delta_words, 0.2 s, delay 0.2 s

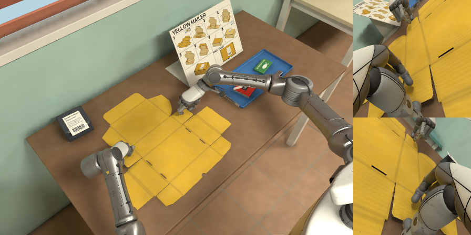R 40 1105 884, -24 97 0, -81 -19 -55, 18, tips 15 25 123, 18 72 124, 7 47 80, -11 44 71. L -213 1104 630, -1 97 23, -55 19 -81, 18, tips 15 -25 123, 18 -72 124, 7 -47 80, -11 -43 71. Base. Camera 1901, 0 79 61, 100 0 0

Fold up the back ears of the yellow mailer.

R left 10 up 35 near 12 tipnear 3 ccw 1 tipleft 5 close 14t502508498i500500500m500500500r500499499 L right 12 up 34 away 10 tipaway 5 cw 1 tipright 3 close 13t501493498i500500500m500500500r500500500
